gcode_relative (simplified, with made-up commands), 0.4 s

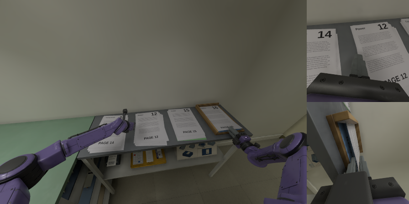R 532 -640 905, 100 -4 -7, 7 0 100, 13. L 659 65 932, 64 -27 -72, -39 -92 0, 0. Base. Camera 137 -13 1509, 80 -12 -59, -15 -99 0

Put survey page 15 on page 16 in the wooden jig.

T1 G91 G1 X-25.5 Y1.1 Z-0.3
